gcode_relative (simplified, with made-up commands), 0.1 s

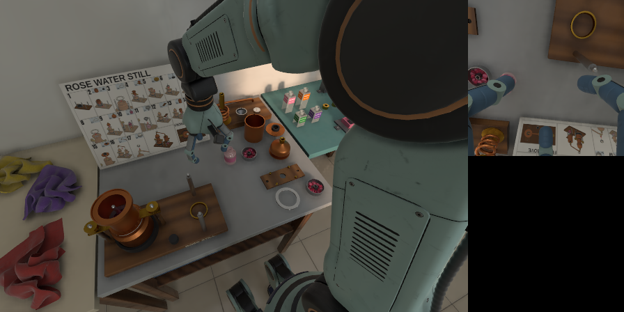R 409 37 191, 1 1 -100, 53 85 1, 79, tips 0 -48 147, 41 24 146, -41 23 147. Base. Camera 43 170 627, 53 -33 -78, -52 -85 0

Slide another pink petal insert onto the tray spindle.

G91 G1 X4.0 Y-22.0 Z-4.9 A-0.1 B-0.1 C0.7 S79.8
